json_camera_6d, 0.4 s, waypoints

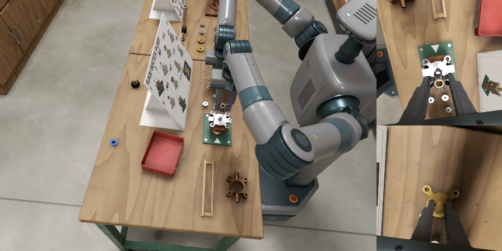R 131 -212 1260, -6 55 83, 99 10 0, 21. L 130 -72 993, -6 55 83, -99 -10 0, 37. Base. Camera 944, 6 -55 -83
{"right": {"position": [0.131, -0.212, 1.260], "rotation": [0.083, -0.827, 0.555, 0.995, 0.103, 0.004], "gripper": 0.021}, "left": {"position": [0.130, -0.072, 0.993], "rotation": [-0.084, 0.829, -0.552, -0.995, -0.103, -0.003], "gripper": 0.037}, "base": [0.000, 0.000, 0.000]}

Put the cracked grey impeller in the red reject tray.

{"right": {"position": [0.131, -0.212, 1.260], "rotation": [0.083, -0.828, 0.554, 0.995, 0.102, 0.004], "gripper": 0.000}, "left": {"position": [0.071, -0.065, 0.927], "rotation": [-0.128, 0.822, -0.554, -0.990, -0.138, 0.023], "gripper": 0.027}, "base": [0.000, 0.000, 0.000]}
